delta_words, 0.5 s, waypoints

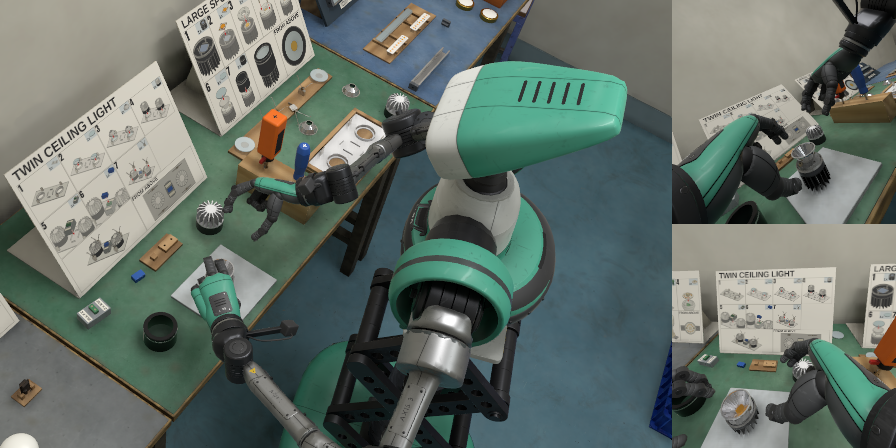R 38 1243 997, -50 76 -41, -72 -10 68, 67, tips 15 6 124, 23 87 125, 7 89 125, -10 41 65, -21 39 59. L 8 1271 855, -8 76 65, 41 62 -67, 62, tips 15 -8 124, 24 -86 126, 7 -86 125, -10 -40 66, -21 -39 59. Base. Camera 1384, 14 77 63, 98 -18 0

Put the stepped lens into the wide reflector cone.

R left 41 up 50 away 109 tipaway 21 ccw 14 tipright 14 open 1t500499500i500501500m500498500r500500501l500500501 L left 1 down 14 near 11 tipaway 9 ccw 24 tipright 24 open 18t500509500i500492500m500491500r500500499l500500500 B500500500
